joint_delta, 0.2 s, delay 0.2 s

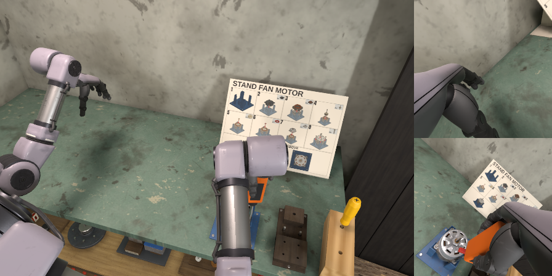R joints 9 57 119 58 -77 10, 491 -425 244, 0 -1 -100, 96 27 0, 36, tips 10 19 124, 22 68 125, 5 72 125, -13 74 122, -32 67 110. L joints 34 -17 99 -17 -96 -3, 597 177 235, 0 0 -100, -100 0 0, 96, tips 15 12 123, 26 -105 124, 5 -106 125, -16 -106 122, -40 -102 103. Torso joints 738. Base. Camera -10 -533 810, 69 32 -64, 44 -90 2

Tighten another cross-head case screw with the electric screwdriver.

R527519457615508346485t518541485i498485495m500488496r500494499l500500500 L501500499500500500500 B500500500
